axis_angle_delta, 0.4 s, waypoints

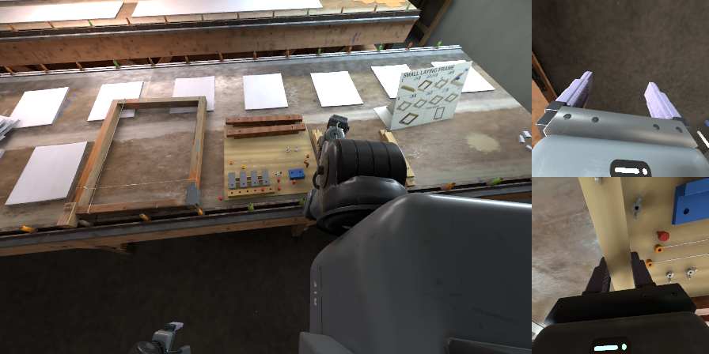R -48 -676 854, 0 0 -100, 98 22 0, 38. L 463 128 783, 0 0 -100, 0 100 0, 94. Base. Head -83 60. Camera 168 -66 1654, 6 -49 -87, -99 -12 0

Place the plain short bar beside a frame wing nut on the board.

right position: -0.1 0.0 -3.6; rotation: -0.78 0.63 0.07 0.4; gripper: 2.5
left position: 0.0 0.0 0.0
base: 0.0 0.0 0.0
